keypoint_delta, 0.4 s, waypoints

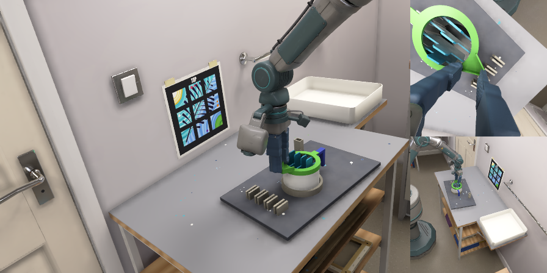R 107 509 799, -5 99 -9, -51 -11 -85, 33. Camera 619, -7 44 90, 99 17 0

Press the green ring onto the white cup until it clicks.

R502502503507503509491498484
